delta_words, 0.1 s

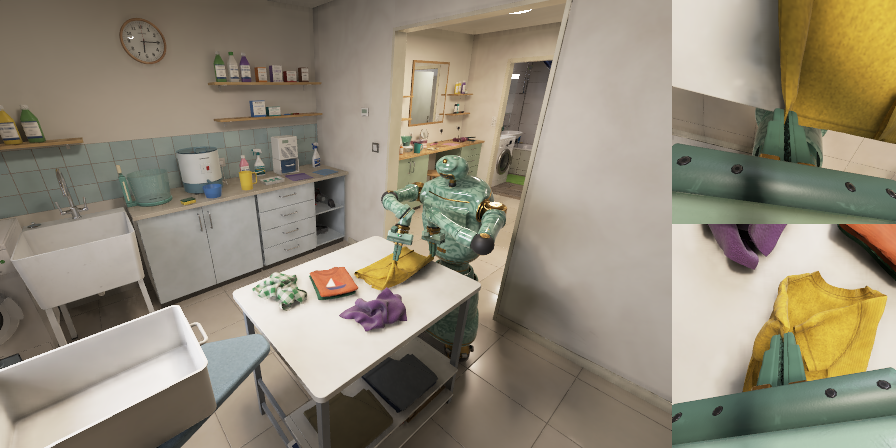R 265 713 1246, -21 92 -32, -91 -6 40, 3. L 490 788 1415, 5 100 -7, -62 9 78, 3. Base. Camera 1637, -1 40 92, 100 2 0

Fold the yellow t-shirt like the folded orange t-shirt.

R left 3 up 9 away 1 ccw 1 close 3 L left 3 up 3 away 2 tipnear 1 tipright 1 close 1 B500500500
